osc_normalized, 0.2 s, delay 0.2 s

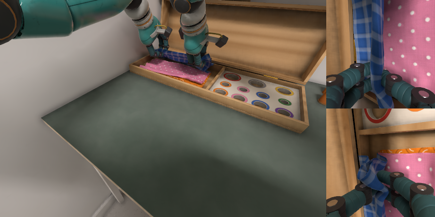R 673 -29 62, 55 -25 -79, -73 32 -61, 0, tips 0 -9 147, 12 3 148, -12 4 148. L 740 120 54, 54 -24 -81, -74 34 -59, 0, tips 0 4 147, 12 -11 148, -12 -11 147. Base. Head 10 42. Camera 190 15 263, 73 13 -67, 18 -98 0

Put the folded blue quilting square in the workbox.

[-0.059, 0.031, -0.043, 0.022, 0.063, 0.005, 1.00, 0.000, 0.000, 0.000, 0.000, 0.000, 0.000, 0.000, 0.000, 0.000, -0.053, 0.026, -0.037, 0.020, 0.046, -0.005, 1.00, 0.000, 0.000, 0.000, 0.000, 0.000, 0.000, 0.000, 0.000, 0.000, 0.000, 0.000, 0.000, 0.000, 0.000]
